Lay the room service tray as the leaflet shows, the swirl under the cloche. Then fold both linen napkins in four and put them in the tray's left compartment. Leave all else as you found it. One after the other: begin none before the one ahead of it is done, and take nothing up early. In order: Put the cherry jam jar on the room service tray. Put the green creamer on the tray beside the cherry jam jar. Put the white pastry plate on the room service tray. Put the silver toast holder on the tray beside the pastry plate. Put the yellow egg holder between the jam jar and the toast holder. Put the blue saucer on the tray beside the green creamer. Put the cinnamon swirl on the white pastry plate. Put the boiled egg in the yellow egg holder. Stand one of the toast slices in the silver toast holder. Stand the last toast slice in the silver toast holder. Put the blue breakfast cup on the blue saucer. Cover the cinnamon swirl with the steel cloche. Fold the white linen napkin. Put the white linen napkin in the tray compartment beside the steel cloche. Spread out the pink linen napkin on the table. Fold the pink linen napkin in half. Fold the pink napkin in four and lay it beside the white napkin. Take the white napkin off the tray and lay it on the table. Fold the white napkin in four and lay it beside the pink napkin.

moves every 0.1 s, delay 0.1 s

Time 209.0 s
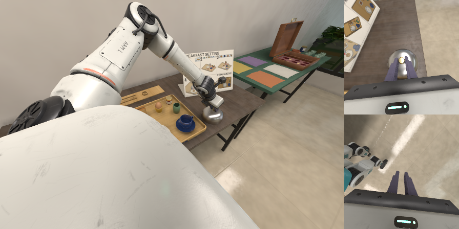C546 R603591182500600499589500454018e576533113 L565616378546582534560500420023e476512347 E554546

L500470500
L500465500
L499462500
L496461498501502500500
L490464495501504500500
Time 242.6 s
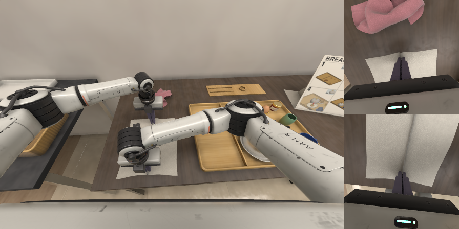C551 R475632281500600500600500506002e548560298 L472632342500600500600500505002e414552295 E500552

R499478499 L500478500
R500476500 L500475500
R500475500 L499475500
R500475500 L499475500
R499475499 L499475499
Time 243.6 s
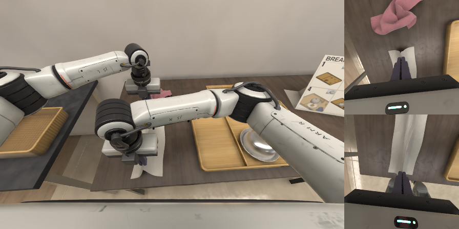C551 R474607281500600500600500506002e546547301 L472606342500600500600500505002e411540297 E500552

R499485500e497482502 L499485500
R500488500499501499500 L500488500
R500491500 L500491500
R500495500 L500495500
hold
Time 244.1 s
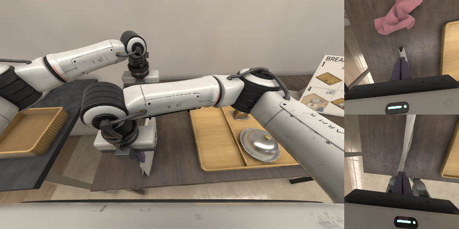C551 R474600281500600500600500505002e545541302 L471599342500600500600500505002e411538297 E500552

hold
hold
hold
hold
hold
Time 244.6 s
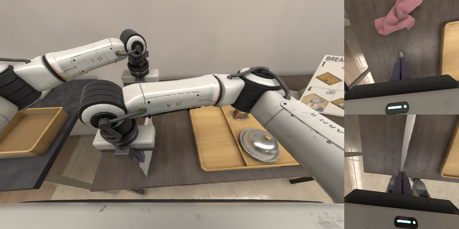C551 R474600280501600500600500505002e545541302 L471599342500600500600500505002e411538297 E500552

hold
hold
hold
hold
hold
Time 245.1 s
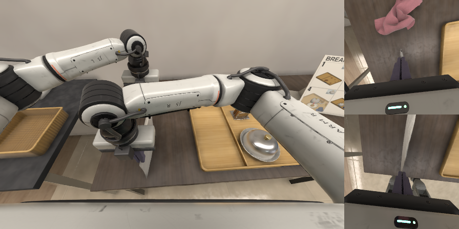C551 R474600280501600500600500505002e545541302 L471599342500600500600500505002e411538297 E500552

hold
hold
R504503500 L504503500
R508506500 L509506501
R512509500 L512508501
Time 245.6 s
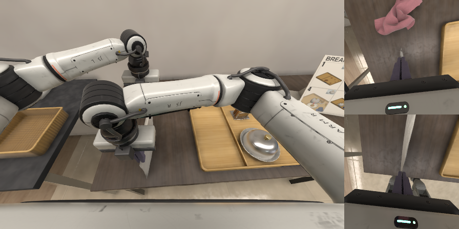C551 R476601280500600500600500505002e547542302 L473601342500600500600500505002e413538297 E500552

R514511501 L514510501500499500500
R514512501 L515512501
R515513501 L516513501500500500500
R516514500 L516514501
R516514500 L516514501
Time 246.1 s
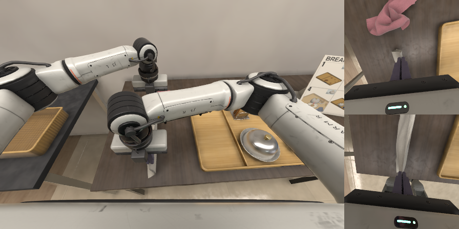C551 R483607281500600500600500505002e555546303 L481606342500600499600500506002e420541299 E500552

R516514501 L515514500
R516515501 L515514500
R515515501 L516514501
R515514501 L516514501
R515514501 L516515501
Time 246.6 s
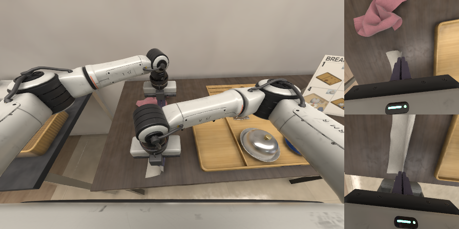C551 R492615281500600500600500505002e564550302 L489614343500600499600500506002e428545301 E500552

R515514500 L515515501
R515515501 L515514501
R516515501 L515514501
R515514501 L515515501
R514513501 L514514500
